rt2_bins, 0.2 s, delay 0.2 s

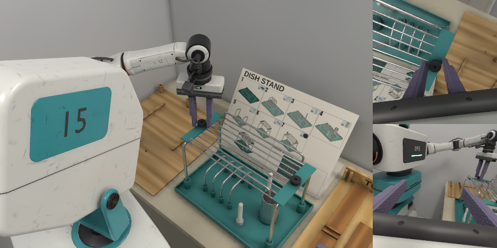R 340 -246 326, -34 94 -7, 94 34 -2, 128. L 494 286 253, 0 0 -100, -65 76 0, 34. Base. Camera 29 -368 990, 39 62 -68, 81 -58 -7

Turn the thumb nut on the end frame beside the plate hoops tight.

0 128 128 128 128 128 128 0 128 128 128 128 128 213 186 128 128 128
